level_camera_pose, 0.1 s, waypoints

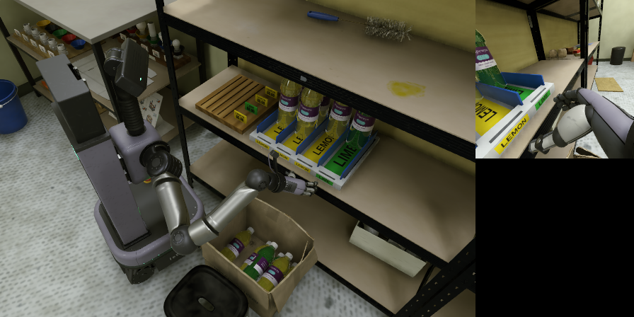R 222 895 723, 44 55 71, 83 4 -55, 76, tips 13 -5 104, 18 84 105, 3 83 105, -11 84 102. Base. Camera 1521, 0 74 67, 100 0 0
R556724431544555571583504445076t500500500i500500500m500500500r500500500 B500500500

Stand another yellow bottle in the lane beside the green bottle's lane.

R539743418516575565584524451076t500499500m500501500 B500500499
